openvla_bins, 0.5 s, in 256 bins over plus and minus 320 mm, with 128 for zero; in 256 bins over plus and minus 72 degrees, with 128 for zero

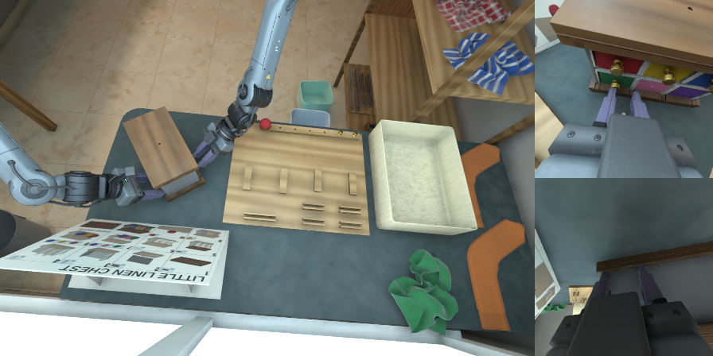R -346 25 779, 47 1 88, -52 -80 29, 50. L -219 -62 823, -70 60 39, -52 -80 29, 28. Base. Camera 796, 7 -38 -92

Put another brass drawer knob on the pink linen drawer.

116 116 132 128 127 128 136 159 117 134 136 143 128 77 128 128 128
